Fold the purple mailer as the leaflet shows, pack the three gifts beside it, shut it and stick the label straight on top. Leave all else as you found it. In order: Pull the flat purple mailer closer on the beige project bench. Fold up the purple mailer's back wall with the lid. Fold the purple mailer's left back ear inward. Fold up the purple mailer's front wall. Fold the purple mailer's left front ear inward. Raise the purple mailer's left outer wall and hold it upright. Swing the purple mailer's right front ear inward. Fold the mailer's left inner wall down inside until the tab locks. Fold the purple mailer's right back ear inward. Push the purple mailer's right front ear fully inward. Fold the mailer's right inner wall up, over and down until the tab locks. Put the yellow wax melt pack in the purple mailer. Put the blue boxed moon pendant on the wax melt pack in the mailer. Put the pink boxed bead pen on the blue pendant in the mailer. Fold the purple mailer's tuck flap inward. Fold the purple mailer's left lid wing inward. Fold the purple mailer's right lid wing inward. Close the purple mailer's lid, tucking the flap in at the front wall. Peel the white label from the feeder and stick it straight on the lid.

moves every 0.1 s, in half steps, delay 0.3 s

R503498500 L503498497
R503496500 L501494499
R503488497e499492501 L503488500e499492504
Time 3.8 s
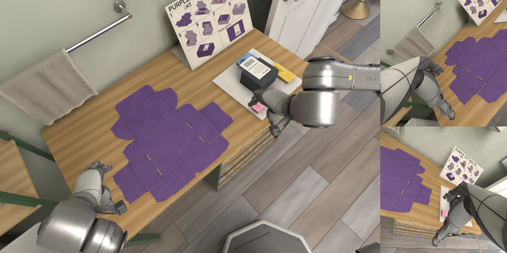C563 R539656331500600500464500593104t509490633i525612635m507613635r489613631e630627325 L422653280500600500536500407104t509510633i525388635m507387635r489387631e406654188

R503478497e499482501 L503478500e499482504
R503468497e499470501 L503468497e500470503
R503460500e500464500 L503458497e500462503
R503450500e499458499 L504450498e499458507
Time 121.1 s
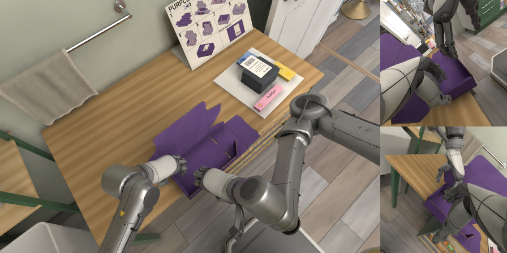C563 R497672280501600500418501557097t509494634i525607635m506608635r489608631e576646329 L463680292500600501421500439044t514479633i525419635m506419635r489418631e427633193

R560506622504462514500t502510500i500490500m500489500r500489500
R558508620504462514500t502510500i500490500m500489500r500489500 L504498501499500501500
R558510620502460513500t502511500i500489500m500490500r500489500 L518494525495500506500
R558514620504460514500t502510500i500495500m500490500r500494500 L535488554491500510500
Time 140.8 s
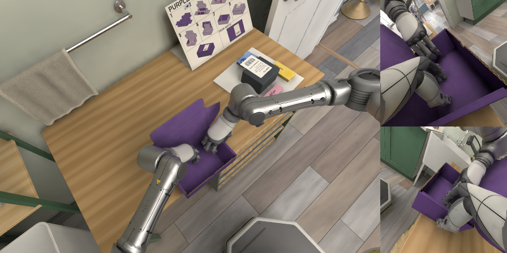C563 R505699326497600498419496442030t515529633i525574635m506576635r489577631e612640339 L472702308491599493422489439045t514480634i525419635m506419635r489418631e437643214

R503504503505500494500t500508498i499494499r500498500
Rt500508498i499492499m500497500
R503504503499500501500t500509498i499491498r500498499 Li502491501
R506502503492500509500t500510497i499490498m500496499r500498499
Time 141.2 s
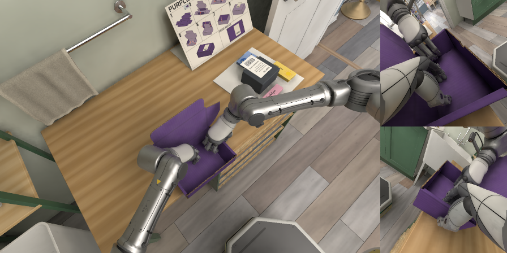C563 R505700327500600500419500442024t516533633i525573635m506573634r489574631e610639340 L472702308491599493422489439045t514480634i525418635m506419635r489418631e437643214

R507502504489500515500t500511497m500496499
R507500507488500516500t500514496i499488497m500494498 Li502492501
R507498504488500516500t500514496i499487496m500494498r500499500
R507496504489500515500t500514496i498486496m500493498r500498500
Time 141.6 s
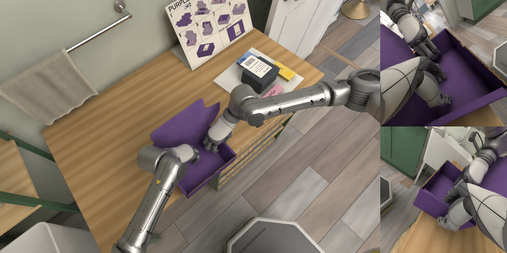C563 R506700327497600498419496442022t516534633i525572635m506573635r489572631e613641339 L472702308491599493422489439045t514480634i525418635m506419635r489418631e437643214

R504496504491500513500t500515496i498485496m500492498
R503496503t500515495i498484495r500497499
Rt500517494i498483495m499491497r500497499
Rt500518494i498482495m499490497
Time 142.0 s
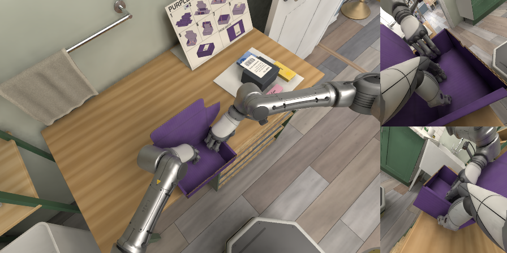C563 R506700327487599490420484442020t516536632i525572635m507572635r489572631e617643338 L472702308491599493422489439045t514480634i525418635m506419635r489418631e437643214

Rt500519493i498482494
Rt500521493i499481494
Rt500522492m500490496r500497500 Li501492502
Rt500523491i498481493m500490496
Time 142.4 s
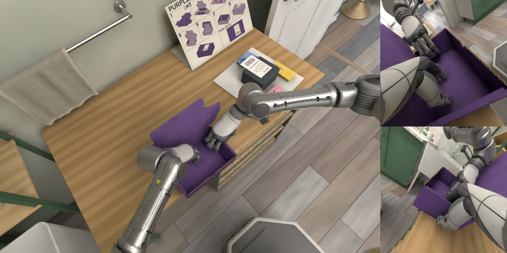C563 R506700327485598489421481442019t516536633i524571636m506571635r489572631e618643337 L472702308491599493422489439045t514480634i525418635m506419635r489418631e437643214

Rt500524490i497481493m500490496r500498500
Rt500525490r500497499
Rt500526490i498483494
Rt500527489i498484494m500493498r500498500
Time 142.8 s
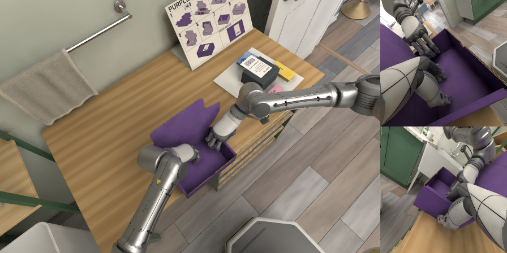C563 R507700328485598489420481442012t517538632i525566635m506567634r489569631e618643337 L473702308491599493422489439045t514480634i525419635m506419635r489418631e437643214

Rt500527487i498486494m500494498 Li502490501
Rt500528487i497484494m500493498r500498500
Rt500522490i498487495m499495498
Rt500508497i500496498m500498499r500500499
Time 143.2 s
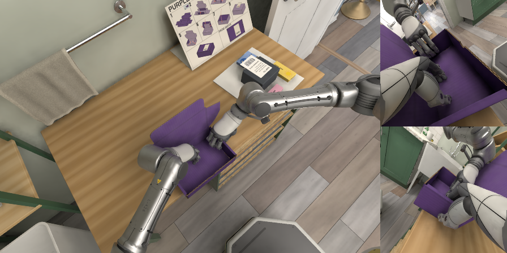C563 R507700328485598489420481443004t517541632i525561634m507562633r489566630e618643337 L473702309491599493422488439044t514480634i525420636m506419635r489418631e437643214

Rt500500499i501501500m500501500r500502500
Rt500500499
Rt500501500i500501500m500502500r500502501 Lm500501500
Rt500501500i500501500m500502500r500502500 Li502490502
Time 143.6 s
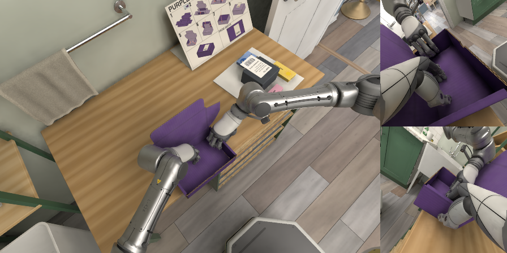C563 R507700328485598489420481443006t517539633i525561634m507562633r489565629e618643337 L473702308491599493422488439045t514480634i525419635m506418635r489418631e437643214

Rt500500499i500504500m500504500r500504500
Rt499494500i500508501m500508501r500508500 Li502490501
Rt498490501i500510501m500509502r500508501
Rt498490501
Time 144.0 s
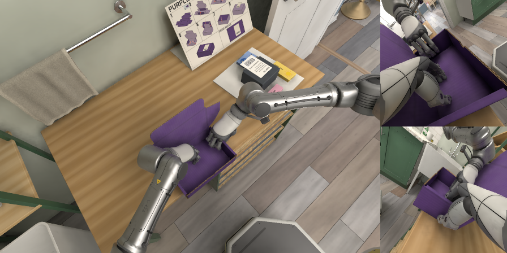C563 R507700328484598489420481442011t516536633i525563634m507565633r489568630e618643337 L473702308491599493422489439044t514480634i525419636m506419635r489418631e437643214

Rt499495501i500505500m500504501r500501501 Lm500499500
hold
R500500497501500499500
R491500492509500487500
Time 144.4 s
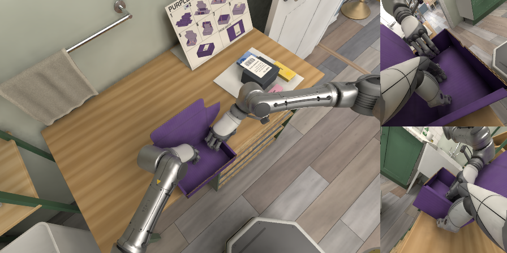C563 R506700328484598489420481442031t515526634i525573635m507574635r489576631e618643337 L472702308491599493422489439045t514480634i525419635m506419635r489418631e437643214

R485502487517500478500t500502500i500499500m500498500r500498500
R488502489516500479500t501506500i500496500m500495500r500495500
R498504496511500485500
R506504503507500490500t500499500i500496500m500495500r500495500
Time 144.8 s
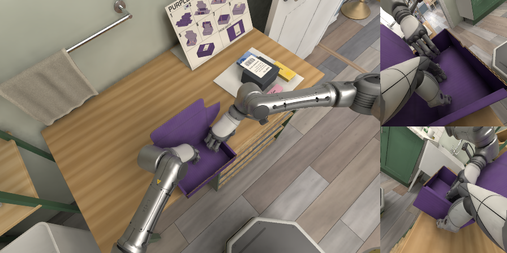C563 R505700327492600494419491442031t515527634i525574635m507574635r489575631e614641339 L472702308491599493422488439045t514480634i525419635m506419635r489418631e437643214

R504504504505500494500t500498500i500496500m500495500r500495500
R501500501503500497500i500496500m500495500r500495500
Ri500496500m500495500r500495500
R503498500496500504500i500496500m500495500r500495500
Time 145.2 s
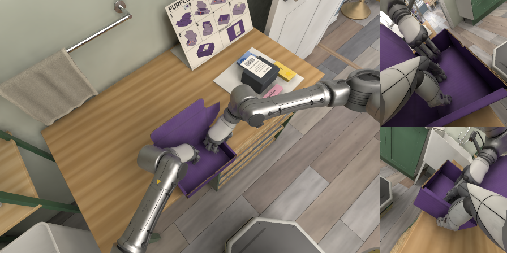C563 R506701327501600500419501442024t515529634i525569635m507568635r489568631e611640340 L472702308491599493422489439045t514480634i525419635m506418635r489418631e437643214

R504498501492500512500i500496500m500495500r500495500
R504496504488500516500i500496500m500494500r500495500e524506497
R504496504488500516500i500496500m500494500r500495500
R504496504488500516500i500496500m500495500r500495500
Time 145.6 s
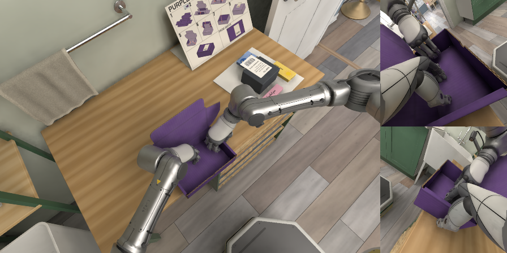C563 R506701327498600498419497442019t515528634i525564635m507562636r489562631e612640339 L472702308491599493422489439045t514480634i525419635m506418635r489418631e437643214

R504496504489500515500i500496500m500499499r500498500
Ri500495500r500500499 Li502491502
R503498503497500503500i500495500r500500499
Rt501511498i499496498m499495498r500497499
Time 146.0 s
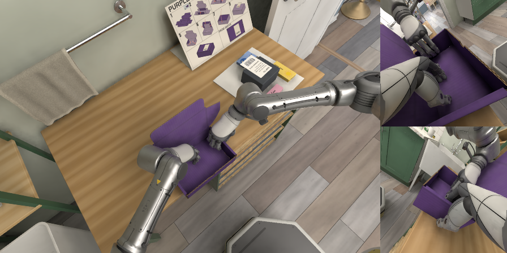C563 R506700327486599490420483442014t515528634i525559635m507558636r489558632e617642338 L472702308491599493422489439045t514480634i525418635m506418635r489418631e437643214

Rt502524493i497490495m499491497r500497499
Rt504535486i496484491m499487494r500495498
Rt503532486i496482491m499487494r500494497
Rt503529488 L502518491t500501500r500499500
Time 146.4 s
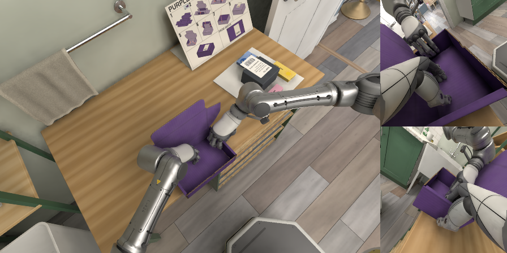C563 R506700327485598489421481442005t516536633i525557635m506557636r489558632e618643338 L472702308491599493422489439045t514480634i525419636m506418635r489418631e437643214

Rt502524491i496485494r500495498 L502500491t499504499i503486500m500496500r500495500
Rt501521493i497487495m500489495r500496498 L502478491496498504500t500501499i503489500m500499500r500499500
Rt501519493i498489495m500490495 L507450490500490503500t500503500i502488500m500497500r500497500
Rt501517494m500491496r500497499 L511426485501480501500t499505500i499498499m500495500r500495500
Rt501516495i498490496r500498499 L516418477503472497500t499509500i498500499m500491500r500491500
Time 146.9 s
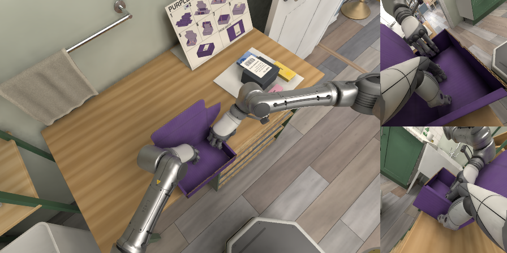C563 R506700328485598489421481442003t516537633i524556635m506556636r489558631e618642338 L472702308490599492422488439052t513482634i526411636m506416635r489416631e436643213

Rt500515495i498491496m499492496 L519418474504466496500t499504500i498505499m500496500r500496500
Rt500515495 L530428473504460496500t499505500i499501500m500496500r500496500
Rt500515495r500499500 L543442474504454498500t499506500i499496500m500494500r500494500
Rt500514496i499492497 L553462475504452498500t499509500i500491500m500491500r500491500
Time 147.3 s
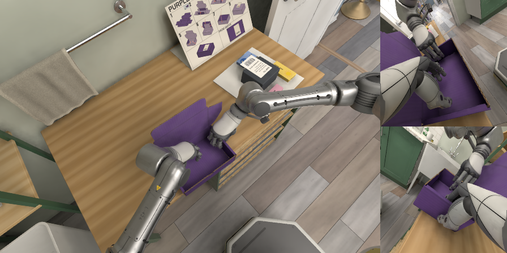C563 R506700328485598489421481442004t516536633i524557635m507556636r489557631e618642338 L475687304492599492432489427064t512488634i526407635m506410635r489409631e432639208

Rt500514496 L560478479504452498500t498510500i500490500m500489500r500490500
Rt500514496 L563486481503452500500t498511500i500489500m500489500r500489500
Rt500514496 L566488481503452500500t499509500i500491500m500491500r500491500
Rt500514496 L566490481504452498500
